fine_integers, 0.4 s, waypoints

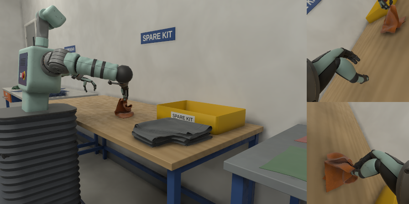R 521 -80 125, 4 1 -100, 78 62 4, 0, tips 13 30 105, 18 43 106, 5 42 105. L 441 302 161, 16 -7 -98, -89 42 -17, 49, tips 13 -9 104, 18 -70 105, 4 -70 105. Base. Camera -288 -1369 349, 63 76 -16, 77 -63 0
52135,-8013,12537,13602,28027,426,0,1297,3045,10520,1779,4277,10567,496,4203,10521,44069,30186,16124,-16312,25639,-2235,4859,1275,-866,10432,1773,-6980,10539,360,-6989,10517,0,0,0

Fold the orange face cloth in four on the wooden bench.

51942,-4132,14257,10442,29117,327,0,1733,6620,8610,1537,2020,9353,397,3025,9826,44057,30182,16130,-16310,25640,-2230,4905,1288,-834,10433,1770,-6999,10539,364,-7008,10520,0,13,2
